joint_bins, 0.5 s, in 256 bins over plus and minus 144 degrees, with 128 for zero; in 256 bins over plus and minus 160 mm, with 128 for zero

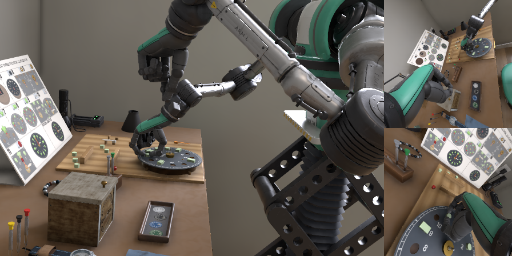R joints 35 39 -60 113 11 -81 72, 449 -109 810, -2 1 -100, 98 -17 -2, 4, tips 18 32 107, 18 58 108, 7 45 63, -10 43 56, -22 42 51. L joints 26 58 -2 124 86 -89 -16, 402 234 1061, -1 0 -100, -57 82 0, 0, tips 14 -41 123, 18 -52 126, 6 -44 68, -10 -42 60, -21 -40 54. Torso joints 292. Base. Camera 386 1011 1206, -5 -97 -26, -99 3 10

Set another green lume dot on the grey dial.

130 130 130 129 132 129 123 34 127 125 128 128 134 128 128 128 133 128 127 131 128 127 131 128 128 128 128 128 128 128 0 128 128 128 128 128 128 128 128 128 128 128 128 128 128 128 128 128 128 128
